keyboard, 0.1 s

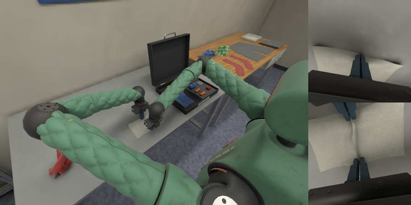R 11 758 548, -11 99 13, 77 0 63, 5. L -57 758 637, 11 99 -13, 77 0 63, 2. Base. Camera 772, 3 69 72, 100 -4 0

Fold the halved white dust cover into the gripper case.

R> z2 L> x2
